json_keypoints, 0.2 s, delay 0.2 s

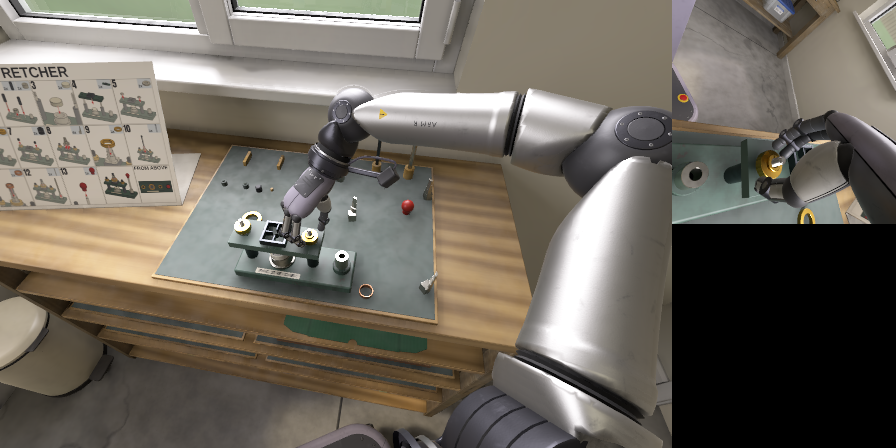R 436 -97 929, 0 -1 -100, -29 96 -1, 31, tips 13 17 105, 20 61 105, 6 61 105, -9 34 52. Base. Head -20 51. Camera 122 -29 1349, 59 -21 -78, -34 -94 0
{"arm": {"points": [435.8, -94.9, 1048.7, 443.7, -121.1, 929.1, 428.6, -72.2, 928.4], "thumb": [12.6, 17.2, 104.7], "index": [19.9, 61.1, 105.3], "middle": [5.7, 60.9, 105.4], "ring": [-8.8, 34.0, 51.8]}, "base": [0.0, 0.0, 0.000], "head": [-0.351, 0.895]}

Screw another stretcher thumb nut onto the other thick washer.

{"arm": {"points": [436.5, -95.1, 1049.1, 461.7, -100.4, 929.1, 411.2, -89.9, 929.1], "thumb": [12.7, 17.5, 104.7], "index": [19.9, 61.2, 105.3], "middle": [5.7, 60.8, 105.4], "ring": [-8.8, 34.0, 54.8]}, "base": [0.1, 0.1, 0.000]}
